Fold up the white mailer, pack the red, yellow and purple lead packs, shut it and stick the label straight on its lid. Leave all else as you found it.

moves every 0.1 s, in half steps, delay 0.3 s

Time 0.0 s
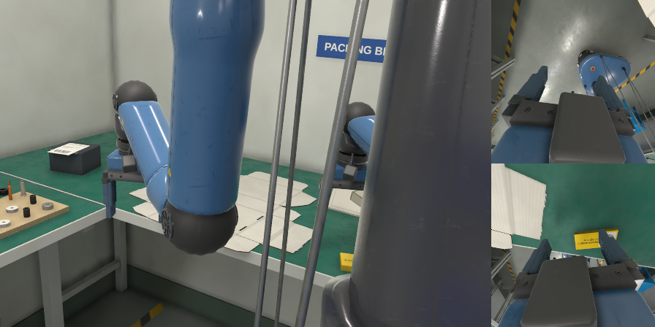C518 R563604480500600500600500493094e589556405 L453596451500600500600500493094e490563385

hold
R500494500 L500494500
R500482500e500482500 L500482500e500482500
R500466500e500464500 L500466500e500464498
R500454500e500456500 L500454498e500456500
R500448498e500458502 L500448498e500458502
R500450500e500458500 L500450500e500458502
R500458500e500458500 L500458500e500458500
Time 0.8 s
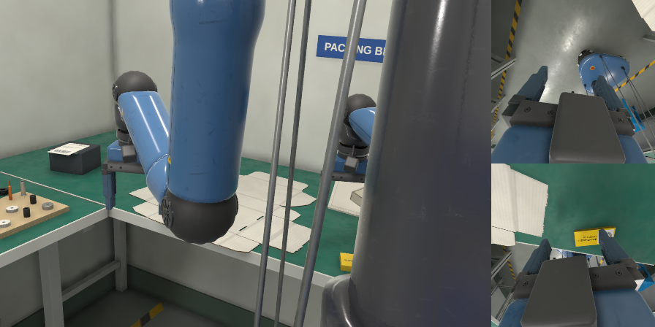C518 R563597480500600500600500493094e589550405 L453589451500600500600500493094e490557385

R500460500e500460500 L500460500e500460500
R500460500e500460500 L500460500e500460500
R500464500e500460500 L500466500e500460498
R500478498e500466498 L500478498e502466496
R500492498
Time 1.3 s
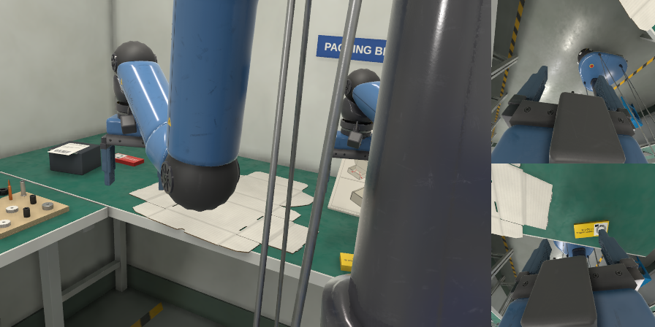C518 R563585480500600500600500493094e589538405 L453576451500600500600500493094e490545385

L500498500
hold
hold
hold
B500501499
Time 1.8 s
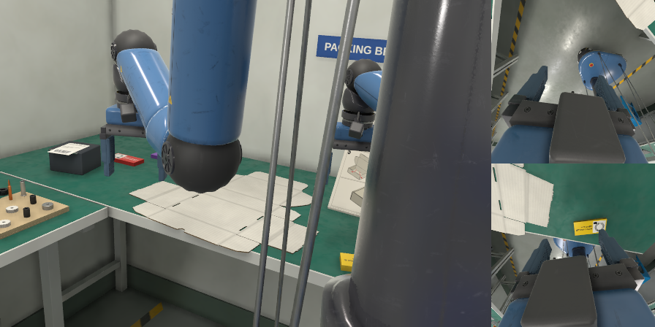C518 R563582480500600500600500493094e589534405 L453574451500600500600500493094e490541385

B501505497
B503511494
B504519491
B506525487
B507532484
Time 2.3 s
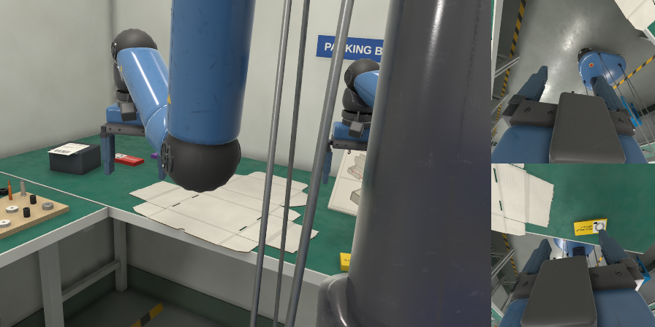C518 R563582480500600500600500492094e587534405 L452573452499600500600501492094e488541386

B509537481
B510542478
B512547475
B513552473
B514555471
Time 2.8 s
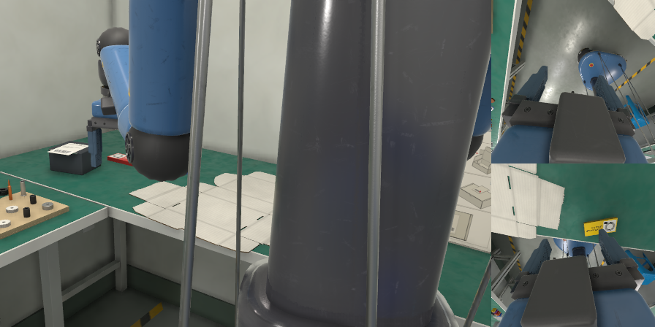C518 R552582485500600500599500485094e573534408 L440574464500600500599500485094e472541396

B514559469
B515562467
B516563467
B517564466
B517565466
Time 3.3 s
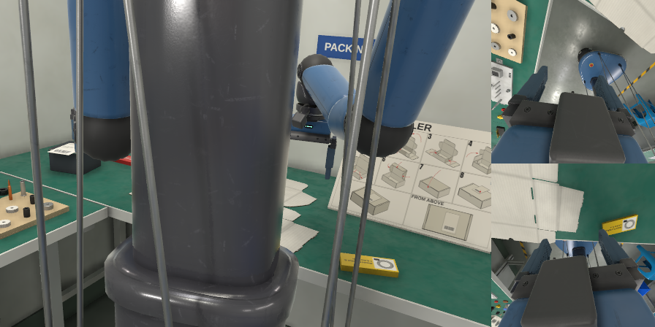C518 R536582494500600500597500474094e548534416 L423574487500600500597500474094e447541415

B516564466
B516563467
B515562468
B515560468
B514556470
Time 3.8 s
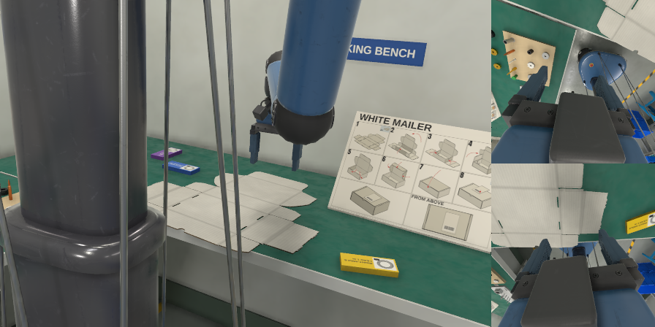C518 R520582507500600500592500462094e521534428 L406574515500600500592500462094e421541440

B513552472
B512549475
B511544477
B509538480
B507532483
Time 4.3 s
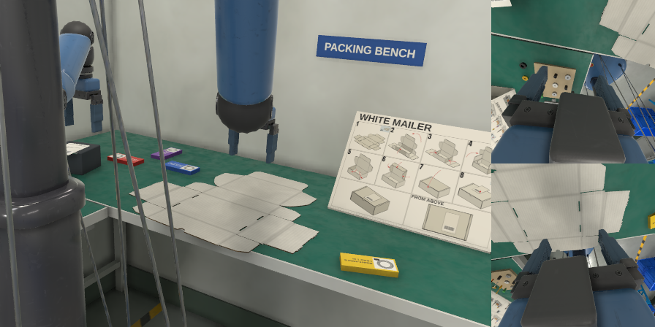C518 R507582520500600500587500452094e500534441 L395574540500600500587500451094e401541464

B506527486
B505520489
B503513493
B501507497
hold
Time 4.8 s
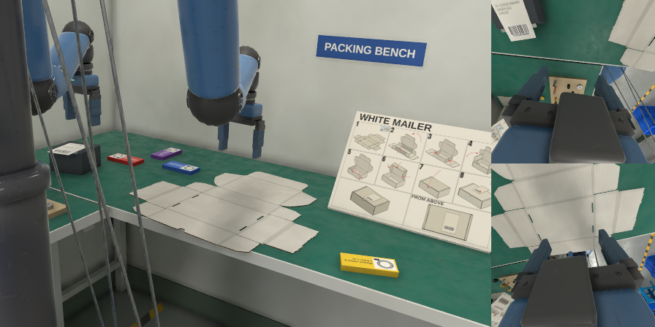C518 R501582527500600500584500446094e489534449 L390574555500600500584500446094e392541479

hold
hold
hold
hold
R502502500500500500460 L502502502502500500460
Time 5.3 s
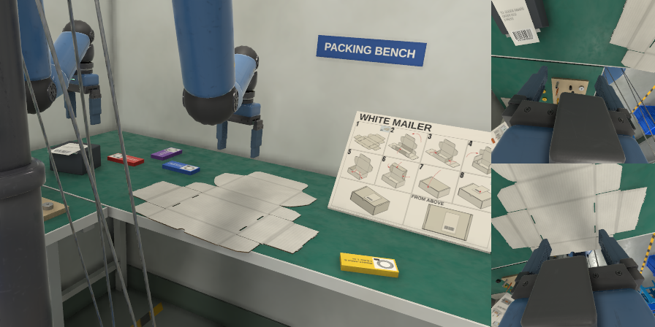C518 R501582528500600500584500446094e487534450 L390574556500600500584500446094e391541480

R520514496500500500460 L514508505508500499460
R543530492500500500460 L527518510518500500460
R563542485500500500460 L541526516528500500500
R578550483500500500460 L551530518534500499460
R582554483500500500460 L556534523536500497460
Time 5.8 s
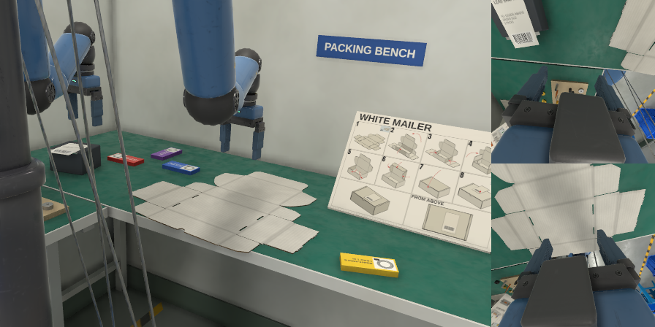C518 R505585527500600500584500446074e489534449 L393576557500600507584504446084e391541477

R582554485500500500460 L562540525536500497460
R584554485500500498469 L570544528534500499460
R584552485 L576548529532500499500
R584550485 L582550527524500498500
R582550485 L584552525516502497500
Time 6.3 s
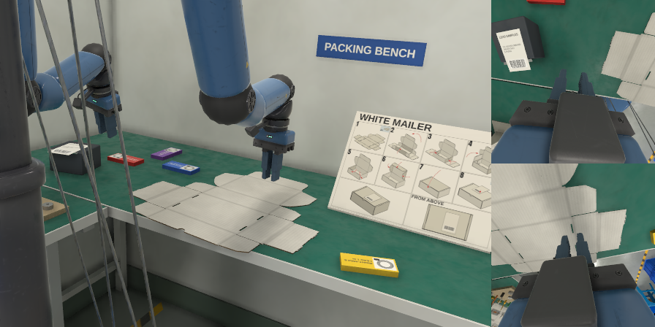C518 R528601523500600499584500446002e497533450 L409586564500592538584521450012e389541465

R565548488 L586552524504502498500
R543540492 L586554522490500499500
R520522496 L584552521480500500500
R506506501 L581548517472500500500
L573540514466500499500
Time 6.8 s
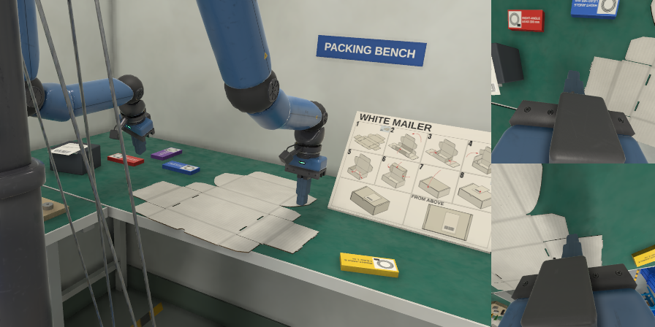C518 R546614519500600500584500446000e507527456 L432601571501589547584525452000e392541475

L567532512464502501500
L559526509464502501500
L555524509466500501500
L543516508470500499500
L530508507476500500500
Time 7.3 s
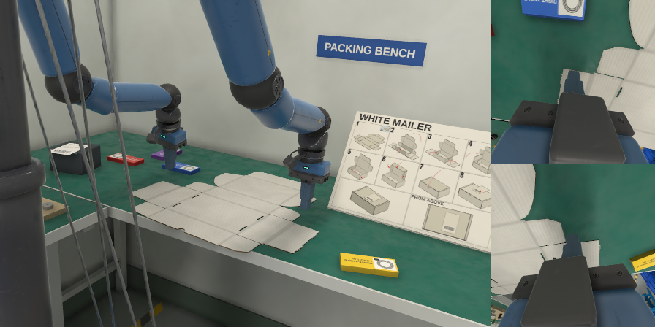C518 R547615519500600500584500446000e508527456 L452612575500598517584509446000e409535500

L514504503
L502500500496500500500
R498498498
hold
L500498500
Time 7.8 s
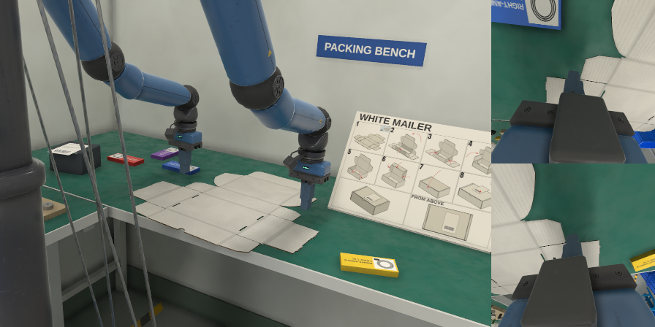C518 R547615519500600500584500446000e508527456 L459615577500600500584500445000e418526515

hold
hold
hold
L500498500
hold
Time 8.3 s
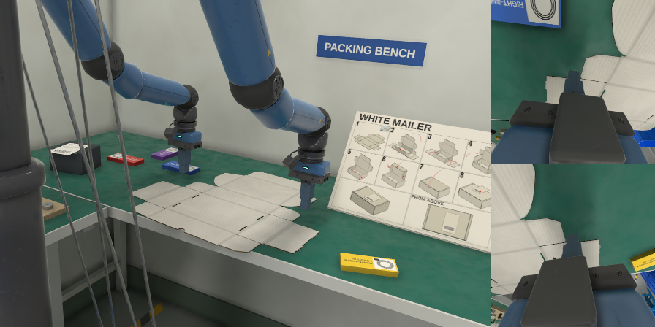C518 R547615519500600500584500446000e508527456 L459615577500600500584500445000e418526515

hold
hold
R498524502500502500500 L504524498
R494546505 L506546497502500500500
R495542506 L506542499
R498528504502500500500 L504528500
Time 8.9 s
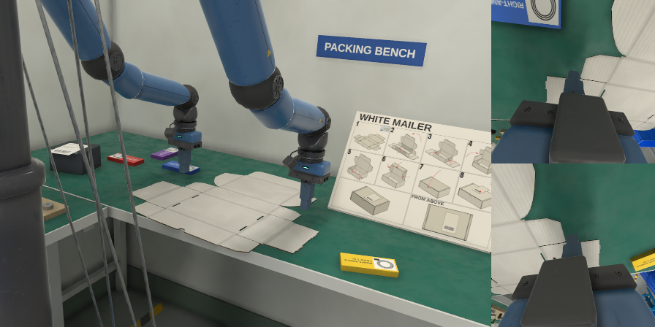C518 R547615519500600500584500446000e508526458 L459615577500600500584500445000e419525516

R498518502 L502518498
R498512500 L500512496
L500506498
hold
hold
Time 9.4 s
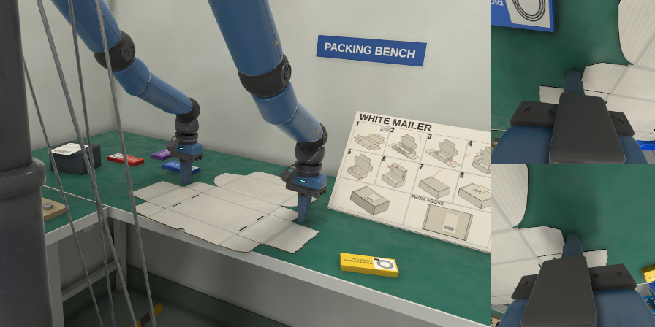C518 R546625520500600500583500445000e512520464 L461624576500600500584500445000e424519522

R490502505 L507504493
R483500509 L513500487
R487494507 L513494489
R496484504 L506486497
R496474504 L506474497
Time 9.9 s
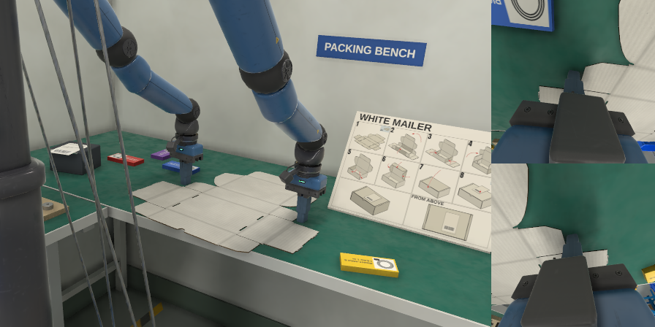C518 R545625521500600500584500445000e511521464 L461624576500600501584501445000e425520521

R492470505 L507470493
R487466507 L511466491
R485464509 L515466489
R481466512 L519466488
R477468516 L525468484
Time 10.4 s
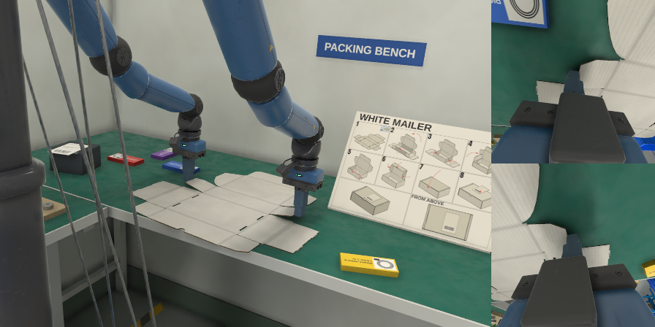C518 R544619522501600500584499445000e507525459 L463619574499600501584501445000e421525515

R470470521 L530470480
R466476523 L534476477
R464482525 L538482475
R462488527 L540488473
R459496529502500504500 L542498474496502496500
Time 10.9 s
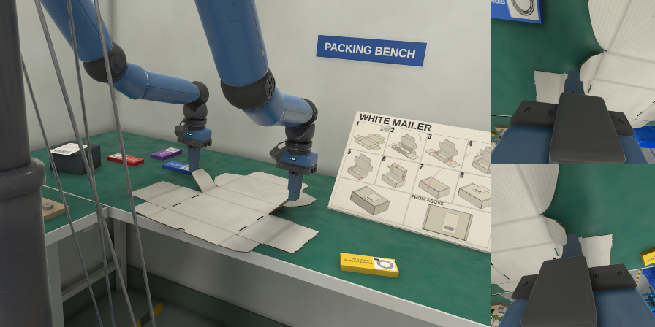C518 R538609525501600500583499445000e503528457 L469609571499600501584501446000e422527510

R457504528503500506500 L542506474495500494500
R459514529505500508500 L540512473495500492500
R462522527507500511500 L540514475493500489500
R466524523507500511500 L536522477493500489500
R470528520507500511500 L530528480493500489500
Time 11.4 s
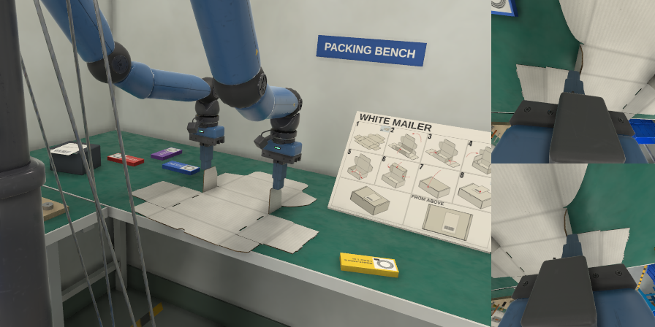C518 R527607533498600502583503445000e500527461 L480607563503600499584497446000e425527509

R477534516505500508500 L523534484495500492500
R481538512504500504500 L519540488
R487540509 L513540493
R495540506 L506538497500500498500
R500526502 L502526498
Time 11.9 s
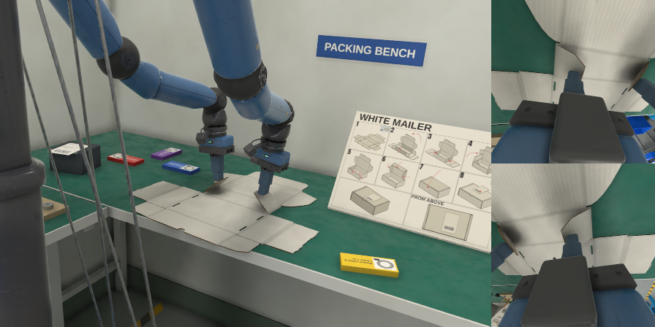C518 R518615538489599507582513445000e501522467 L488615558511599493583487446000e431522512

hold
R502490496 L498492502
R507476493 L492476505
R509466491 L489464507
R509462491 L488462505
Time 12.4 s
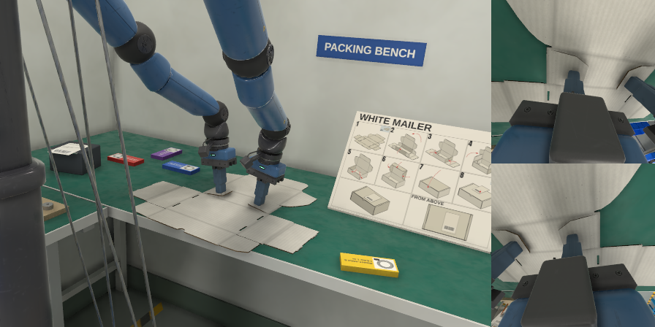C518 R517622539488599508582514445000e502517473 L490622557512599493583486446000e435517516

R500468480 L481470492
R480484452 L463484463
R464496425 L445496439
R468500407498500496500 L427500435502500504500
R482502402497500494500 L416502445503500506500
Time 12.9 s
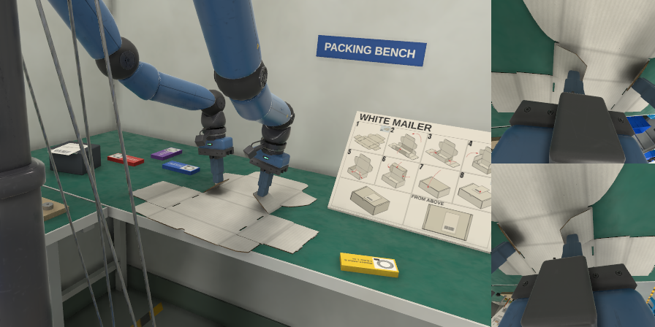C518 R518613535488599508582514445000e498529458 L486614557512599493583486446000e423529506

R496508401495500494500 L411508458503500506500
R508514402495500494500 L410514470503502508500
R512516405495500494500 L410516474503500508500
R512516407495500494500 L408514474505500508500
R510514405495500494500 L408514474505500506500
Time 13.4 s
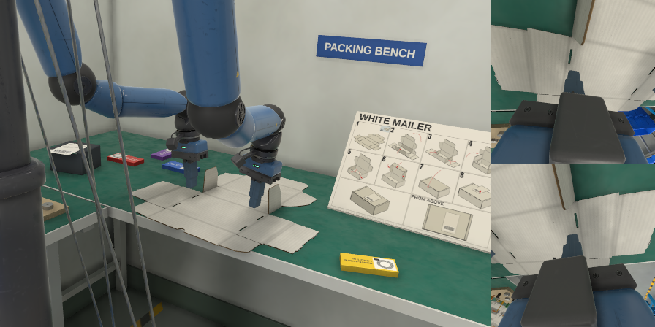C518 R514614510493600506583509445000e489539432 L464614542508600496583491446000e404539487

R510514405495500494500 L408516472503500506500
R508524410494500495500 L414524471503500506500
R503530424496500496500 L428528474
R502518456 L459518484
R501506488 L488506497500500502500
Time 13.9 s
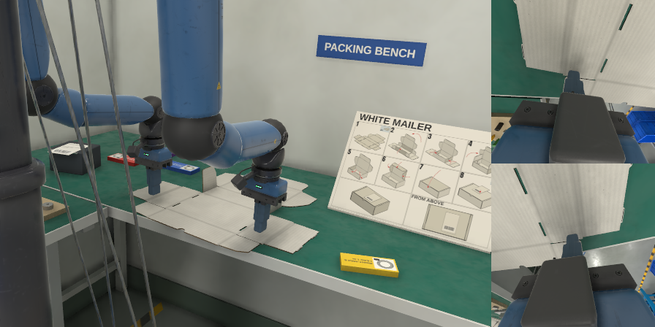C518 R517619484499600501583502445000e481541414 L439619535502600499584498445000e390541472

hold
hold
hold
hold
R498498498 L498500496
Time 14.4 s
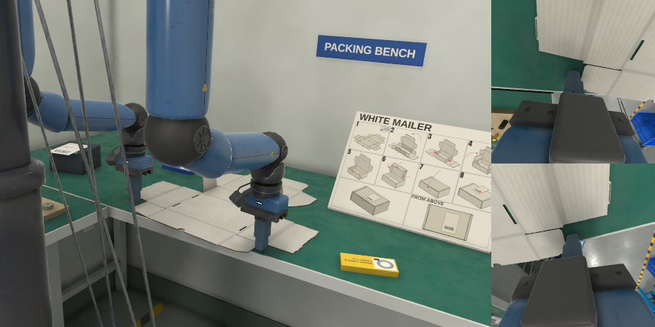C518 R517622476500600500583500445000e479541410 L432622532500600500584500445000e388541469

hold
R500500498
hold
hold
R500500500 L500500500
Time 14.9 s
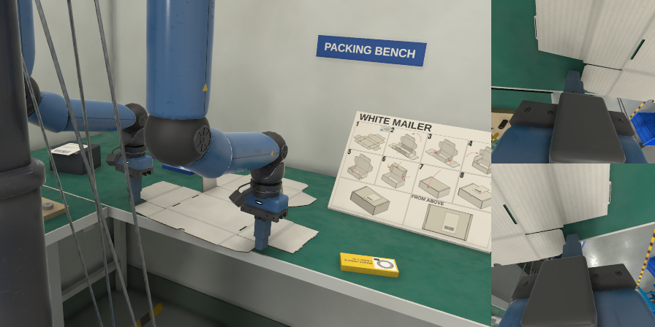C518 R517622476500600500583500445000e479541410 L431622532500600500584500445000e388541469

R498508500 L502508500
R494516501 L504514498
R489512507500498500500 L508510495
R487502509 L513502493
R490492505 L511492493
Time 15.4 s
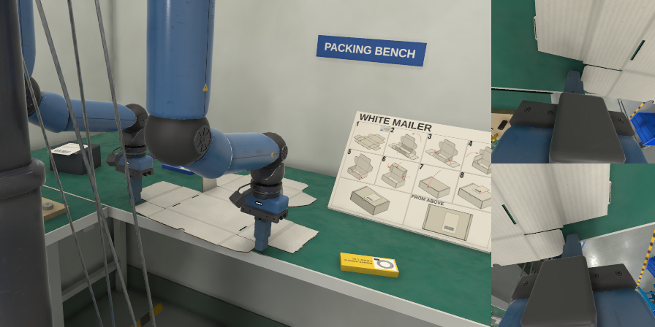C518 R517624476500600500583500445000e479541410 L432624532500600500584500445000e388541470

R494484501 L504484496
R494476503 L504478496
R492472505 L506472495
R489468507 L511468491
R485466511 L515466489
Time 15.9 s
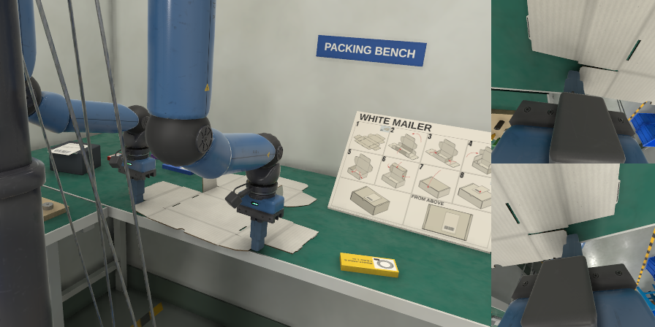C518 R515622477501600500584499445000e479541409 L434622531499600500584501445000e388541469

R481466514 L519466488
R477466516 L523468484
R470470520 L530470480
R468476523 L534474479
R464482525 L538482475
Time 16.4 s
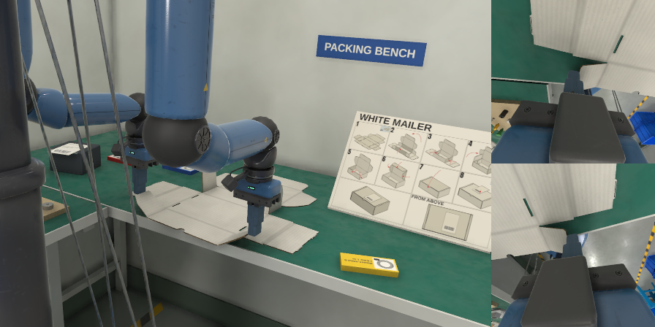C518 R512613479501600499584499445000e479541408 L437613529499600501584501445000e386541468

R462488527502500502500 L540488473
R459496529502500504500 L540496473498502496500
R459504529503500506500 L540504473497502494500
R459512529505500508500 L540512473493500491500
R462520527507500511500 L540522475491500489500
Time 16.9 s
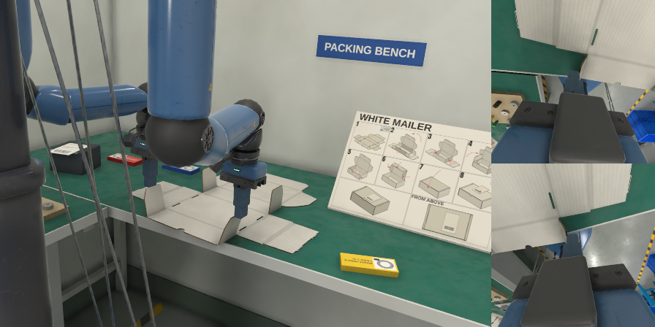C518 R502607485500600500583500445000e480541410 L446606522500600500584500445000e387541470

R466526525509500513500 L536528477493500489500
R470530521507500511500 L532530479493500489500
R475534516505500508500 L524534482495500492500
R481538510 L517538487
R487542507 L511542493
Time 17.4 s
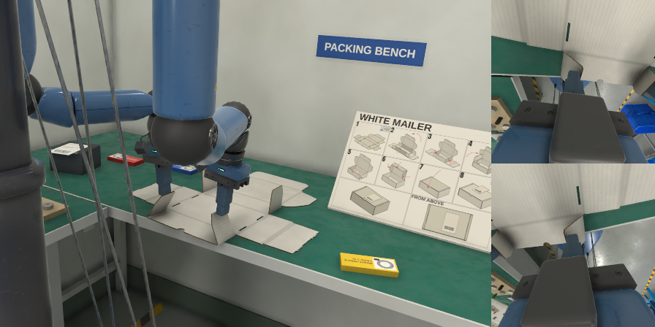C518 R492611492491599505583510445000e481541412 L457611516508600495583490446000e389541472

R494540505 L506540497
R498526502 L502524498500500498500
R502502498 L500502500
R509466493 L491466507
R521440494 L486440517
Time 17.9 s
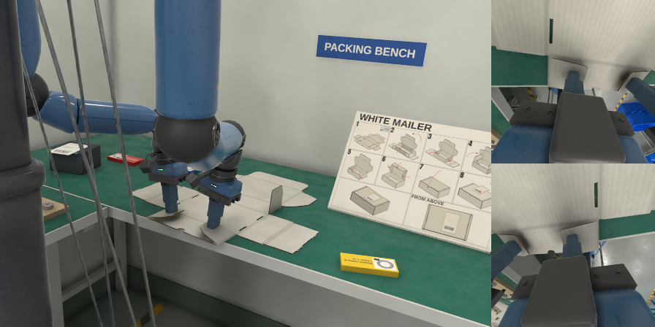C518 R488622495488599507583514445000e482541415 L460622513511599493583487446000e391541473

R540456526 L508456545
R560486553 L528486575
R581502537496500496500 L502502589501500506500
R597508496495500492500 L458508587505500510500
R594510460495500490500 L426510572507500511500
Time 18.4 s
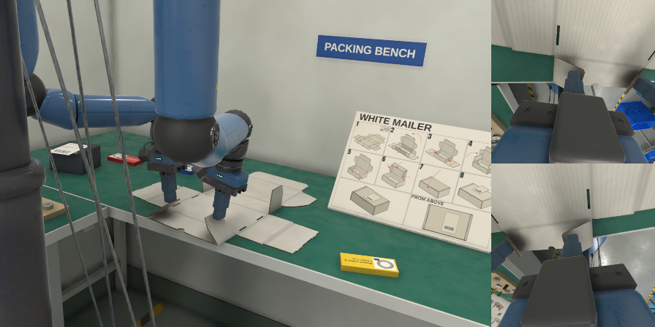C518 R494613498488599508583514445000e483541420 L461613520512599493583486446000e395541476

R586510437495500490500 L409510556507500509500
R577510424495500492500 L400512542507500507500
R573512420495500492500 L399512535505500506500
R571516420495500492500 L399514533505500508500
R571518426497500494500 L403518536
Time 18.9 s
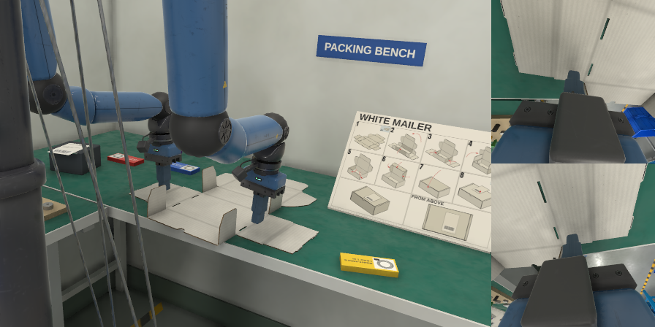C518 R519616492495600503583506445000e485541420 L445616541505600497583494445000e395541479

R561520443 L425522534502500504500
R545524462 L447526528
R524516480498500498500 L471516516
hold
R500500498
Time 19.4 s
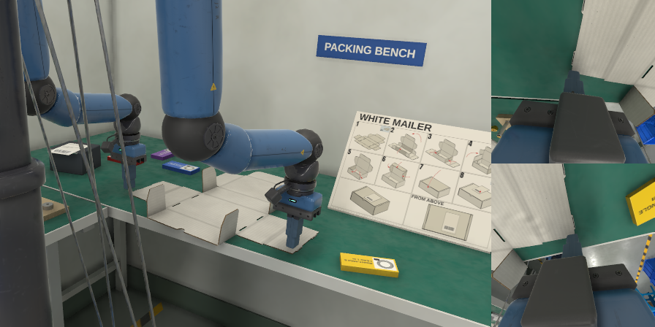C518 R538621473499600501583501445000e485541418 L421621550501600499584499445000e393541479

hold
L500502500
R496508502 L504510498
R492516503500500498500 L506516495502502500500
R487512507 L511510491
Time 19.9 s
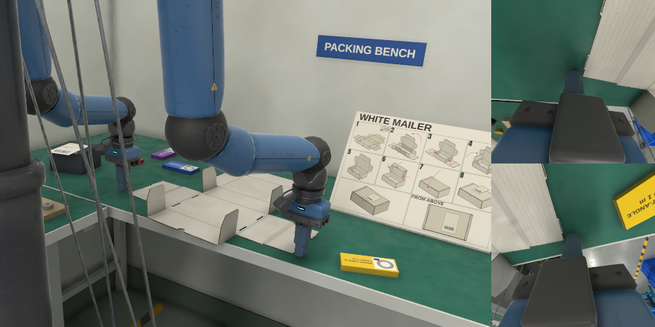C518 R539622471500600500584500445000e485541418 L419622551500600500584500445000e393541479

R485502507 L513502489500500500500
R490490505 L509492493
R494482503 L504482496
R492470505 L508468495
R487458507 L513458491
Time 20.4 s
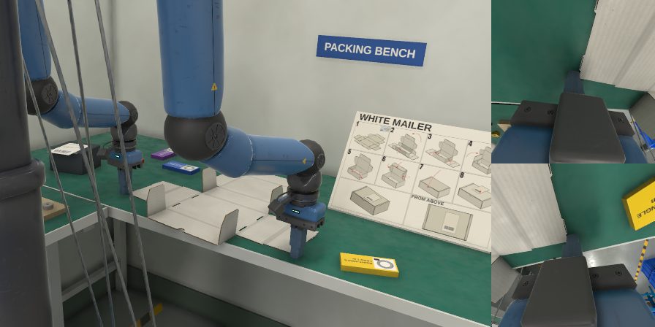C518 R537624473501600500584499445000e484541417 L421624549500600501583501445000e393541478

R479452512 L521452486
R477460514 L521460484
R502506498 L496506502
R530552480 L470552520
R525560484 L477560516
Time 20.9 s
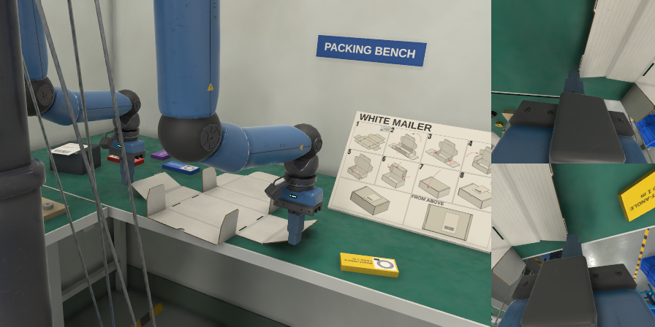C518 R534614475501600500583499445000e482541415 L424614548499600501583501445000e392541475

R508544497 L494544505
R496522504504500504500 L504522498496500496500
R490502505507500511500 L511502493493500489500
R490490503512500519500 L511490491488500481500
R490480505518500528500 L509480493482500472500
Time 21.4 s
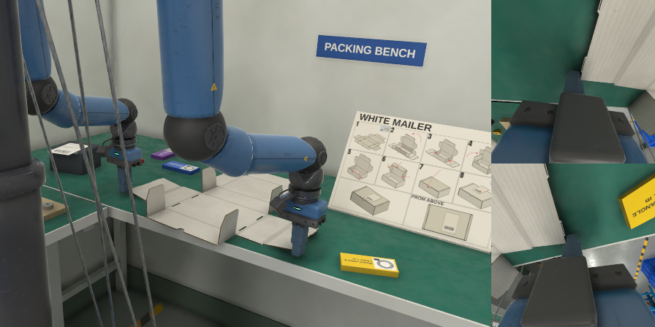C518 R538624473500600500584500445000e485541418 L420624550500600500583500445000e393541479

R483468511520500530500 L515470489480500470500
R477458516520500530500 L523458484480500470500
R466450523520500528500 L534448477480500472500
R455446530516500523500 L545444470484500477500
R447442536509498515500 L551442464491500485500
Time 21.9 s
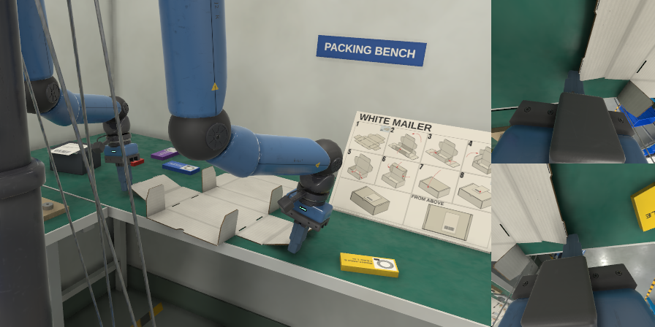C518 R535619474479597514580526447000e486541419 L423619548522597486581474447000e393541481

R443442537 L558442461496502496500
R436446541497500494500 L562446457503502506500
R430452544489500485500 L568452454509500515500
R426458548488500481500 L573458450512500519500
R423466550488500481500 L577464448514500521500
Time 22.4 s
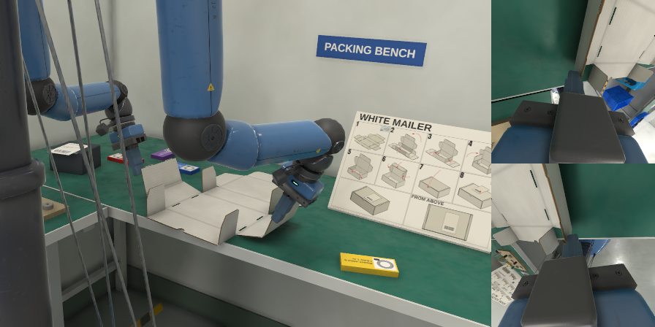C518 R522603483467592522577540450000e482541415 L436603540534592478576460449000e392541476

R427476550488500481500 L575476450512500519500
R434486546487500483500 L568486456511500517500
R442496541491500487500 L558496461509500513500
R453498532495500494500 L547498468505500506500
R470478520 L528480480
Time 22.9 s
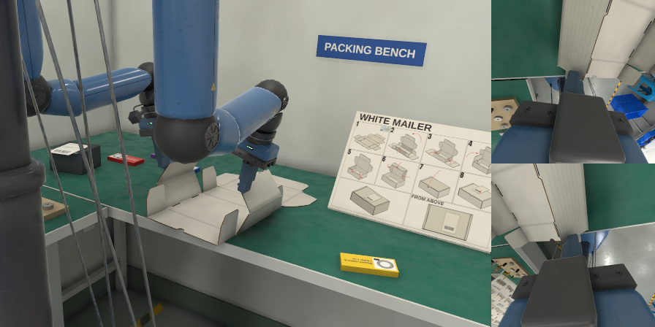C518 R502594496485598510582518446000e482541416 L456594526515598490582482446000e393541475

R487460507502500502500 L511460493498500498500
R500460500 L500460500
R504470496 L496470502
R502484496 L498484502
hold
